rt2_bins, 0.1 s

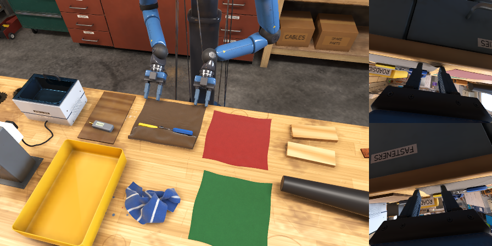R 340 -199 900, 80 -8 -60, 9 100 0, 50. L 352 40 900, 80 -8 -60, 10 100 0, 40. Camera 1181 131 1799, -61 -13 -78, -16 99 -4

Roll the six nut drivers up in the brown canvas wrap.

0 128 129 128 127 129 128 146 129 127 128 128 128 128 158
